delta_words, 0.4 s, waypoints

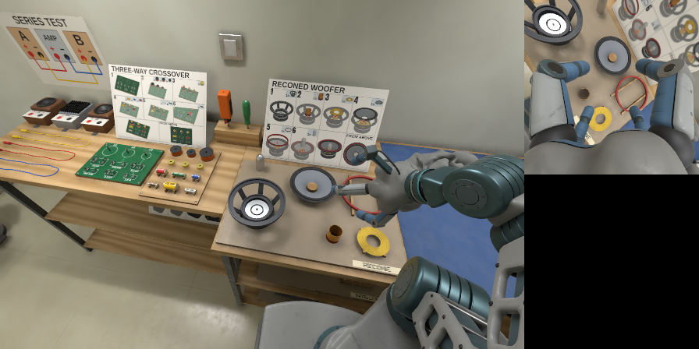R 237 433 344, -22 77 60, 97 13 20, 105, tips 0 -60 157, 64 0 157, 0 64 157, -64 0 157. Base. Camera 655, 0 75 67, 100 0 0

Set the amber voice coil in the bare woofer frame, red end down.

R left 11 down 54 near 14 tipnear 14 ccw 1 tipright 3 close 24t500512500i488500500m500488500r512500500 B500500500
